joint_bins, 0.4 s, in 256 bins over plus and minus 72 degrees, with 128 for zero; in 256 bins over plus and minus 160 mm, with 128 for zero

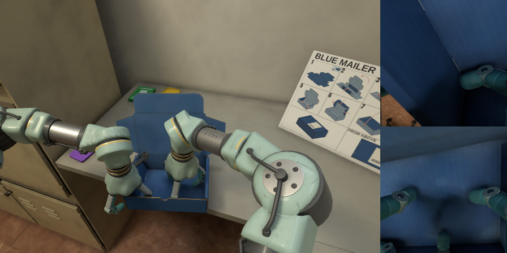R joints 115 14 -116 87 -85 80 -25, 523 -25 20, 3 11 -99, -42 -90 -11, 75, tips 0 -47 146, 38 22 145, -40 23 147. L joints 110 27 -104 111 -105 100 -24, 429 104 12, -1 6 -100, 27 -96 -6, 38, tips 0 29 131, 22 -13 131, -22 -13 130. Torso joints 133. Base. Camera 136 -226 615, 71 29 -64, 34 -94 -5

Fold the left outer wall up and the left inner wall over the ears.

128 128 128 128 128 128 128 169 128 128 128 128 128 128 128 128 128 128 128 128 128 128 128 128 36 128 127 128 126 129 127 130 129 128 128 128 128 128
